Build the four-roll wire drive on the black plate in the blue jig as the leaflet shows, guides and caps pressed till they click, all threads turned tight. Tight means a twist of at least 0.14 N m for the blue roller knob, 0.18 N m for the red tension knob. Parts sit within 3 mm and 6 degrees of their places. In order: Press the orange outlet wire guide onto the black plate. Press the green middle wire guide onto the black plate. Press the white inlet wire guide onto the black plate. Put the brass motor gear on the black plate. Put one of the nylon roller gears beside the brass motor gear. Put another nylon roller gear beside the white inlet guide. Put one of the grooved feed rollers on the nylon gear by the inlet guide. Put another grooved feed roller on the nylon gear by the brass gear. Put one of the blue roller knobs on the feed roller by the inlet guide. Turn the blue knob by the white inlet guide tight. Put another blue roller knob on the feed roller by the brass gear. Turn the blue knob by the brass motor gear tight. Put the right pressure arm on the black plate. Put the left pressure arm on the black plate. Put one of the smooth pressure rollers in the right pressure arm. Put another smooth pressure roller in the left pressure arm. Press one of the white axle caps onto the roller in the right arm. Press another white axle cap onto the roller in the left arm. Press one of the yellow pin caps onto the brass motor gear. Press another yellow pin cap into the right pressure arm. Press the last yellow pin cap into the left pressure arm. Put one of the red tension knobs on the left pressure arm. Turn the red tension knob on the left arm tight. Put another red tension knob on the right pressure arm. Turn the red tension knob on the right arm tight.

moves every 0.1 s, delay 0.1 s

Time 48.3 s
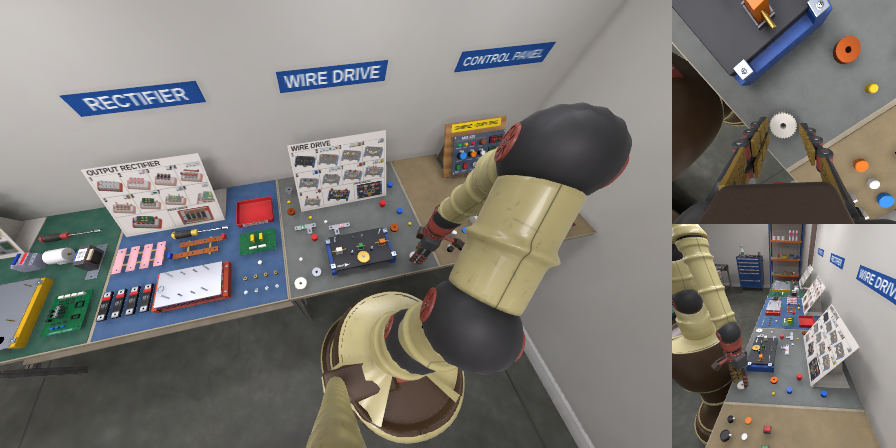C559 R584709339500600500539500592049e564545299

hold
R498499498
hold
hold
hold
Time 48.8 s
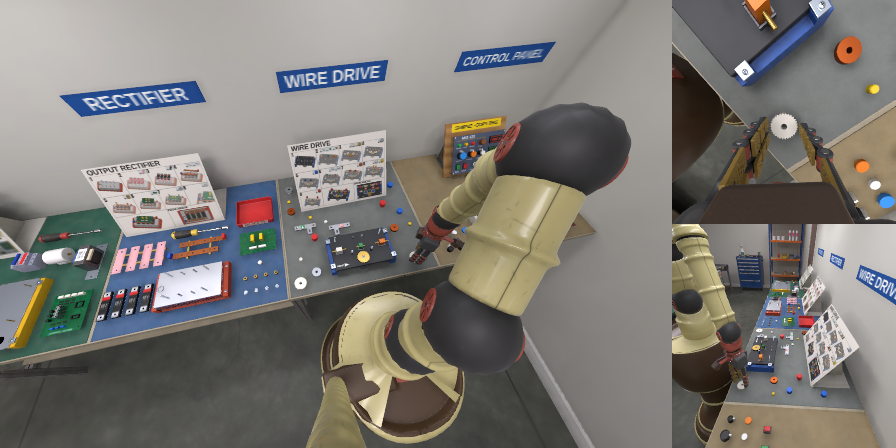C559 R583709339500600500539500592049e564545299

R500498499500499500510
hold
hold
R499499499
hold
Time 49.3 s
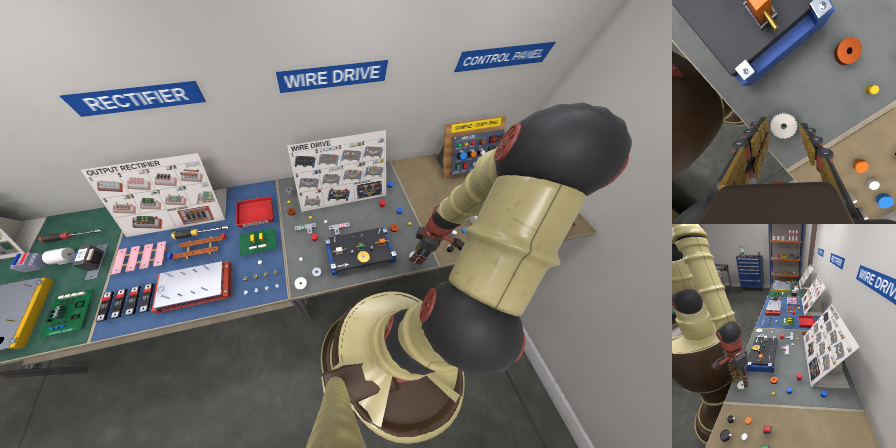C559 R584709339500600500538500592050e564545299

hold
R499502499
R499510498
R499513498
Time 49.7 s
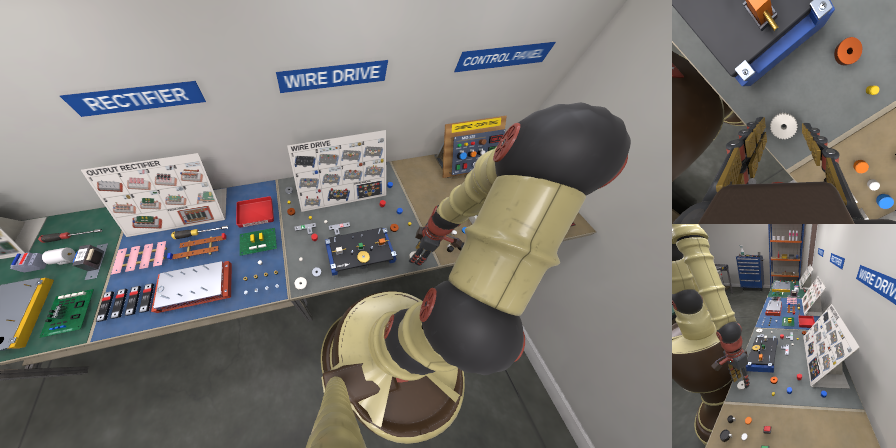C559 R583710339500600500538500592059e564545300

R500510498
R500505498
hold
hold
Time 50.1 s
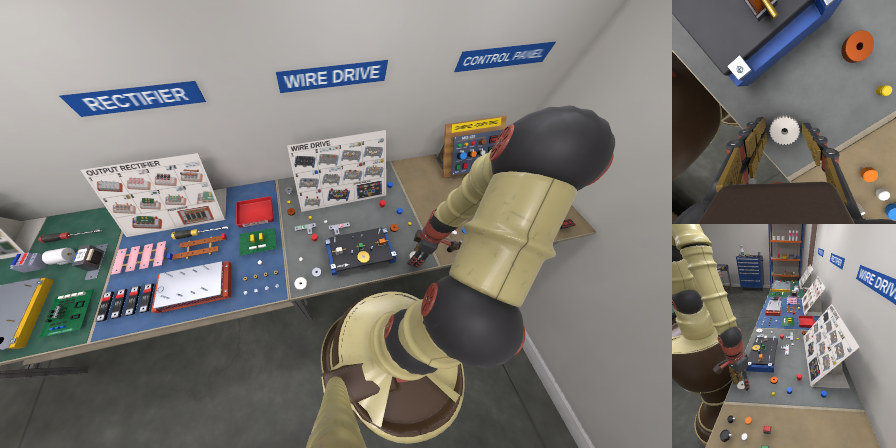C559 R583715339500600500538501592059e566548303

R499498499
hold
R499499499500500500476
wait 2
R500498499
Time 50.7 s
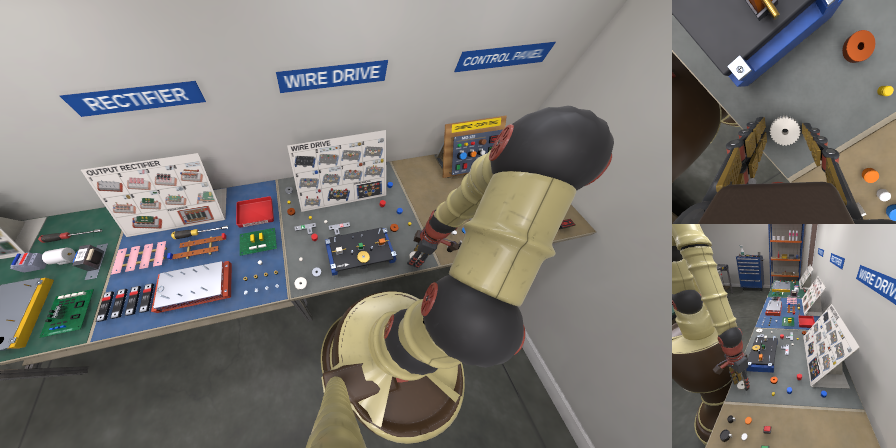C559 R583715339500600500538500592059e566548303

hold
hold
hold
hold
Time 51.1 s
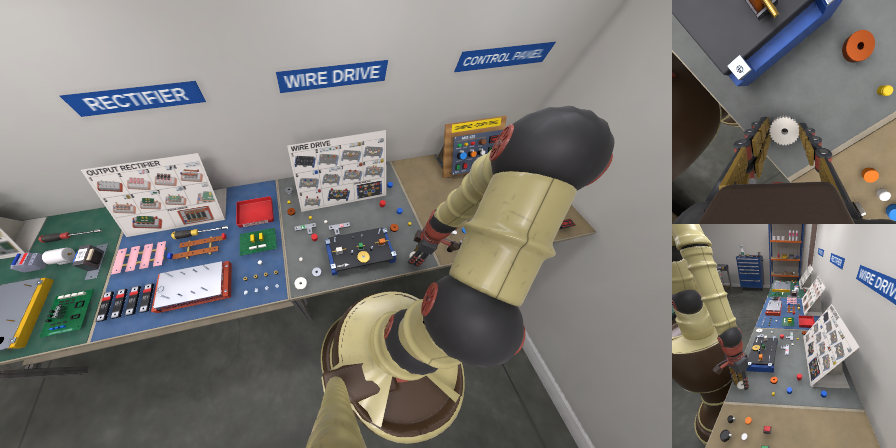C559 R583715339500600500538500592044e566548303

hold
hold
hold
hold
R497485499500498499500
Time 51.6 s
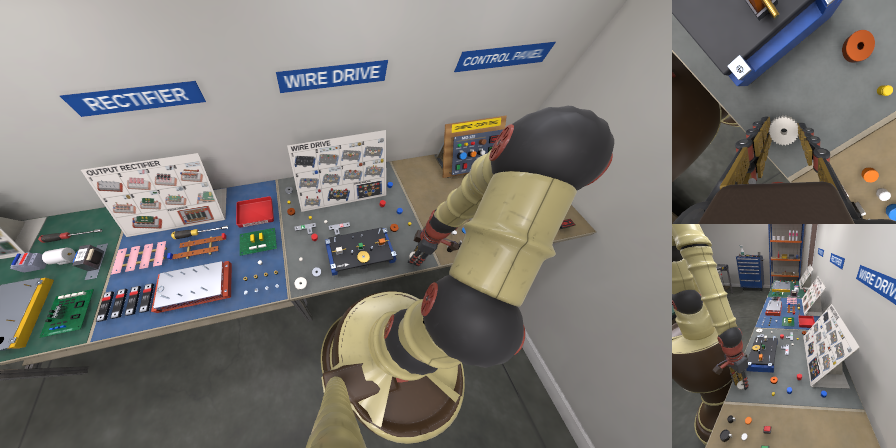C559 R583715339500600500538500592043e566548303

R494471499501495499500
R487464500501490500500
R479467499500484501500
R475473501499481500500
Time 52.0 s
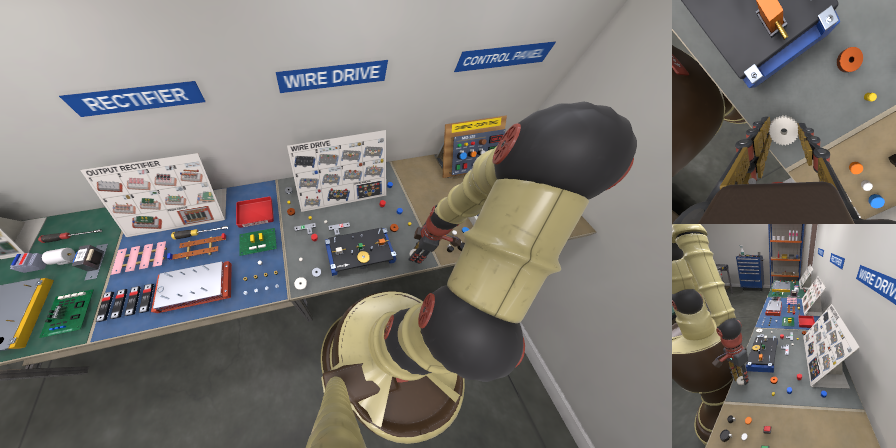C559 R581706339501600501531499595043e561542295

R473478502499481500500
R472482501499481501500
R472485501500480501500
R472487501500480501500
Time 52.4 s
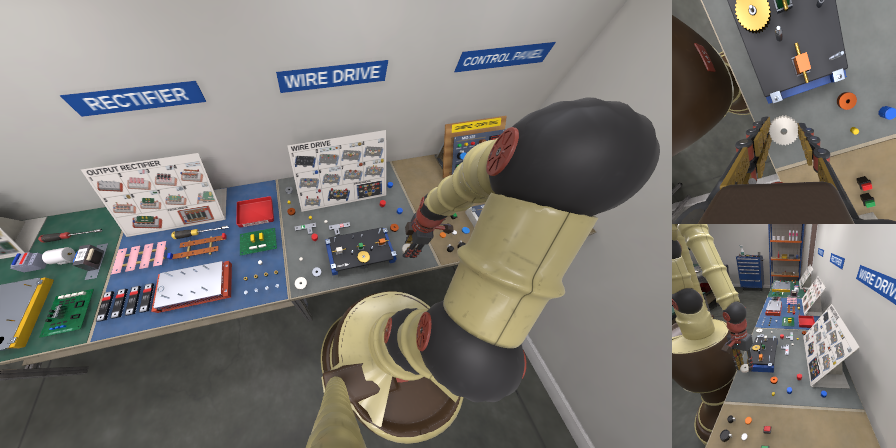C559 R570696340501600500504500600043e553537288

R471489500500480501500
R470490501500481501500
R469491501500481501500
R468493502500481501500
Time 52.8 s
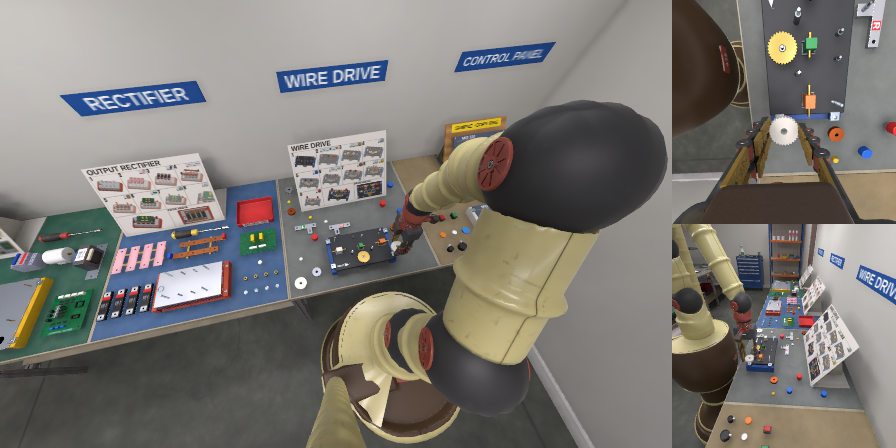C559 R558692341502600500476500597043e548535283

R467494501500482502500
R466496501500484502500
R468498501500488501500
R475502501500493501500
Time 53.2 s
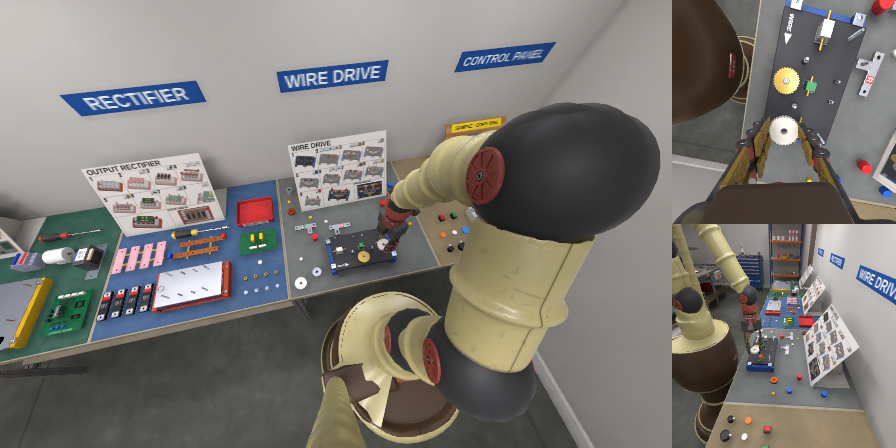C559 R545689341501600500452500588043e544534281

R482505501
R491506500
R498506500
R501504499
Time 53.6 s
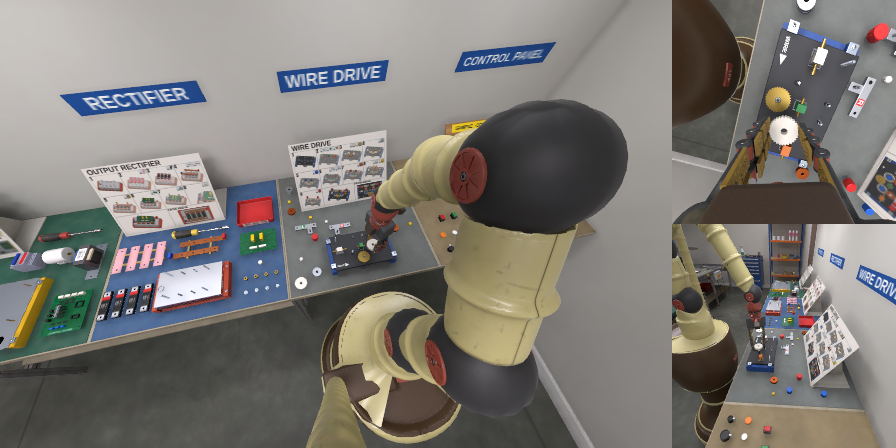C559 R537691342501600500447500585043e542535284

hold
R501499499
hold
hold
